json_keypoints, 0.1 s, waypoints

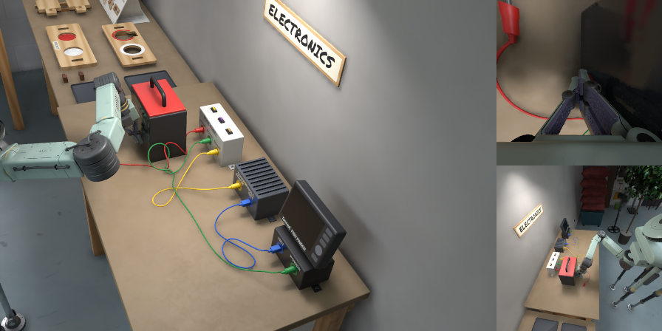R 683 119 40, 33 -1 -94, 94 2 33, 0. Base. Camera 333 -1230 1146, 39 65 -66, 89 -44 10
{"arm": {"points": [643.4, 120.1, 153.6, 673.9, 118.9, 37.1, 692.7, 119.2, 43.7]}, "base": [0.0, 0.0, 0.000]}

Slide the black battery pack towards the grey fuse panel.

{"arm": {"points": [657.7, 118.9, 153.3, 691.5, 117.8, 37.8, 710.2, 118.1, 45.0]}, "base": [-0.2, 0.0, 0.000]}
